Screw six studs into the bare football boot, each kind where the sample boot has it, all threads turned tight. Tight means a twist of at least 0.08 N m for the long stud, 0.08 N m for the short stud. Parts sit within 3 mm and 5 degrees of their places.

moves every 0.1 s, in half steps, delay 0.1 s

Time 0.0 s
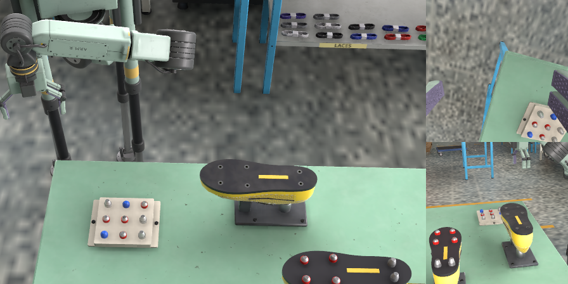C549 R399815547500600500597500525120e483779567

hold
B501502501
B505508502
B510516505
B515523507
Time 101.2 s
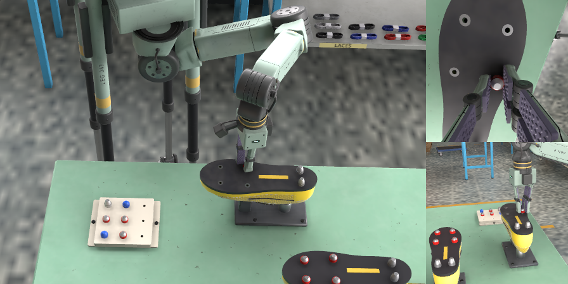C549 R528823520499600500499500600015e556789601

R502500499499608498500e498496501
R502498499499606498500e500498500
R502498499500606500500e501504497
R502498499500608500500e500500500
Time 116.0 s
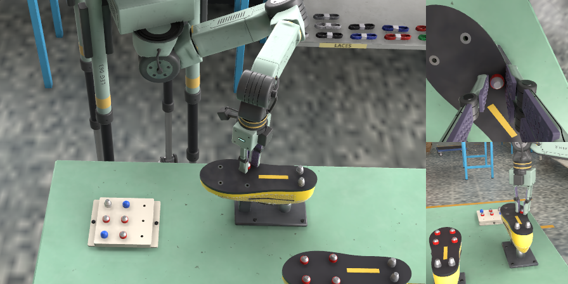C549 R528824519500600500546500589021e553780604

R500500500500394500500e502502499
R502500499500394500500e502504499
R500500500500392500500e500500500
R500500500500394500500e502506499
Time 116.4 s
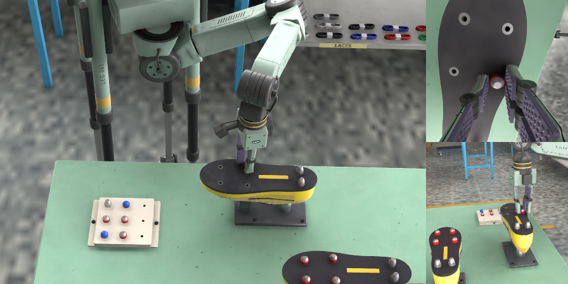C549 R528824519500600500461500592021e553780605

R500500500500394500500e497494504
R500500500500394500500e500500500
R501500502500394500500e498496501
R500500500500396500500e502502499
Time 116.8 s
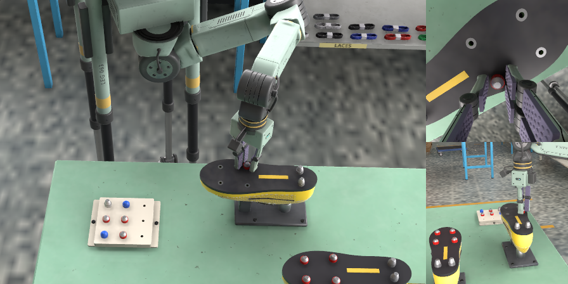C549 R528824520500600500408500539021e553780605

R500500500500392500500e502504499
R500500500500392500500e500500500
R501500502500392500500e502504499
R501500502500392500500e496494502
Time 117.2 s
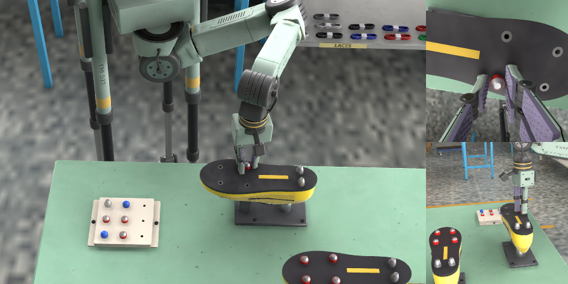C549 R528824520500600500407500463021e553780605

R500500500500394500500e499500498
R500500500500396500500e497496499
R500500500500392500500e502502499
R498500501500394500500e502504499
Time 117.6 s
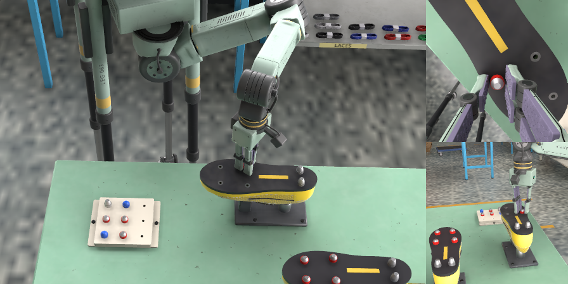C549 R528824520500600500451500413021e553780605

R498500501500398500500e499500498
R500500500500414500500e498496501
R500500500500442500487e506512495
R500500500500488500500
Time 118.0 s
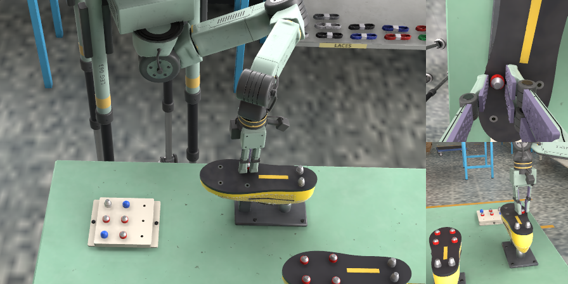C549 R528824520500600500516500401021e553780605

R500502500500532500500
R500500500500570500500
R500500500500592500500e517544480
R500500500500600500500e511530486
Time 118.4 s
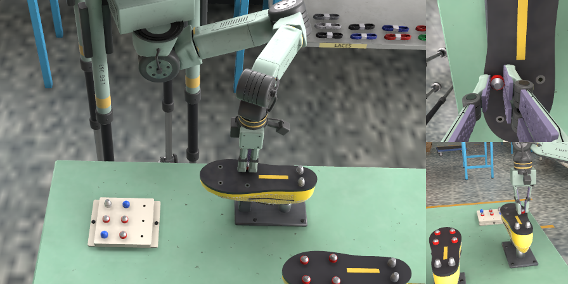C549 R528824520500600500478500402015e556787602

R500500500500602500500e504512494
R500500500500604500500e496490502
R500500500500606500500
R500500500500602500500e498496501
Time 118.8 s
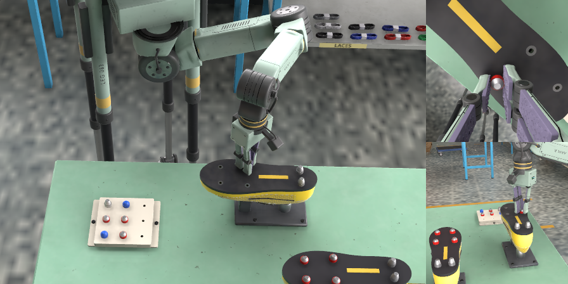C549 R528824520500600500418500443015e556789602

R500500500500602500500e499500498
R500500500500600500500e498496501
R501500502500606500500e503508496
R501500502500602500500e498496501
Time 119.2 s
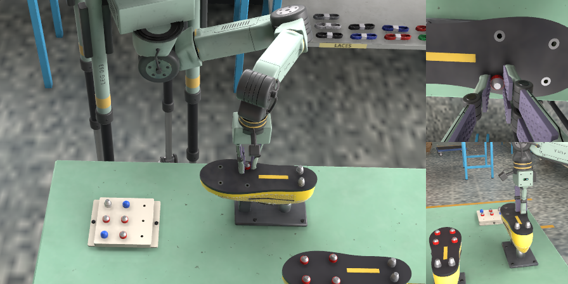C549 R528824519500600500401500516015e556789602

R501500502502602499500e501502497
R501500502500602500500e498496501
R501500502500602500500e501504497
R501500502499602498500e498496501
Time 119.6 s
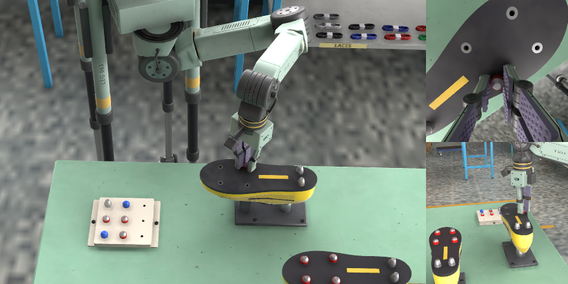C549 R528824519499600500438500578015e556789602

R500500500500596500500e501502497
R500500500500564500500
hold
hold
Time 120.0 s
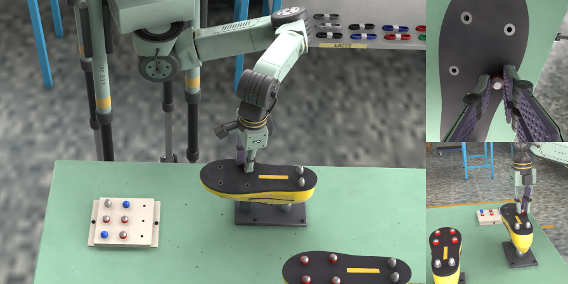C549 R528824520500600500478500598015e556789601

hold
R500500500502502499510
R500500500502502499506
hold
hold
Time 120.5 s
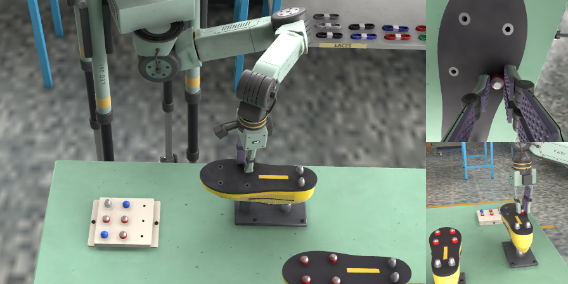C549 R528824520500600500479500598021e556789601

R500500500500490500500
R500500500500474500500
R500500500500452500500
R500500500500430500500
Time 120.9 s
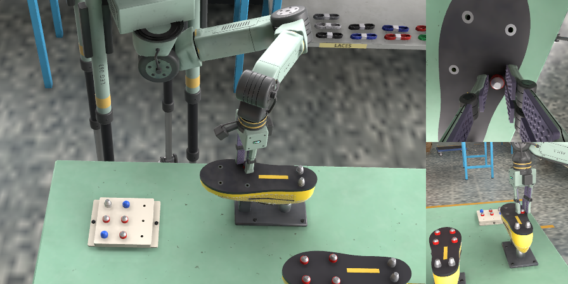C549 R528824519500600500467500594021e556787602

R500498500500416500500
R500498500500412500500
R501500502498414501500e487472513
R502500499497414499500e496492506
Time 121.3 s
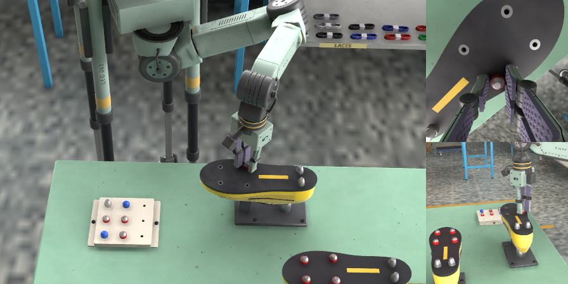C549 R528824520500600501424499565021e553781604

R501500502500422500500
R500500500500440500500e503506496
R500490500500460500500e505514493
R500470500e501504493
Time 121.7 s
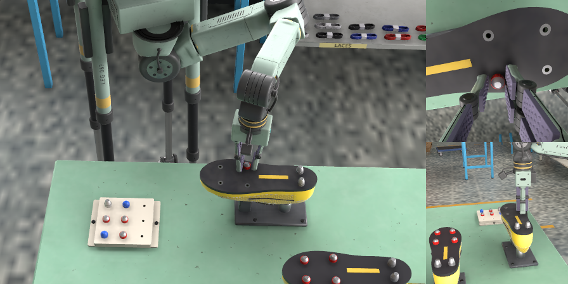C549 R528824520500600500401500512021e553781604

R479458495500488500504
R438462484500476500500e487476464
R409476474500466500500e486480445
R396488471500462500500e487488433
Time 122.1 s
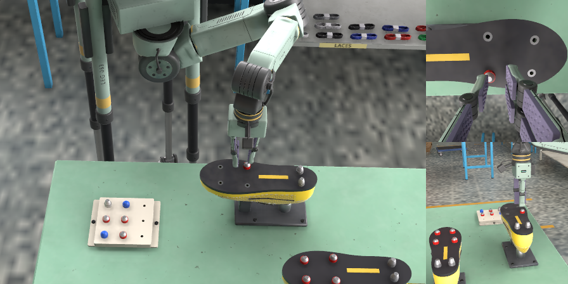C549 R520816517500600500400500496025e551777598

R394498472500460500500e486496427
R395504474500460500500e485506420
R396510471501460502500e482512415
R394516472501460502500e476508416
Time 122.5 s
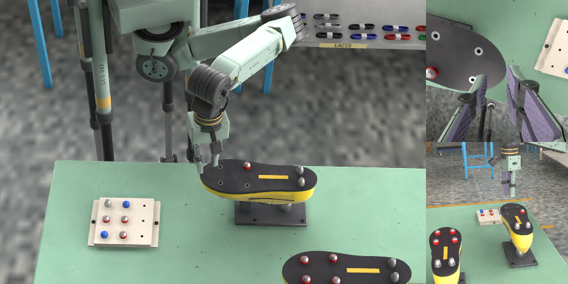C549 R498816512501600500405501468025e547777581

R399522472500462500500e472508418
R400528474498462501500e467508420
R404538474498460501500e467518420
R407548475498460501500e464522424
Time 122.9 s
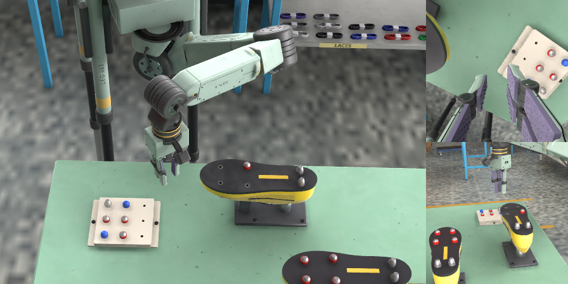C549 R476821506501600500418501443025e540779563

R417560477499460503500e467536425
R423574480499460503500e470544430
R443578484498462501500e475532450
R462576490500460500500
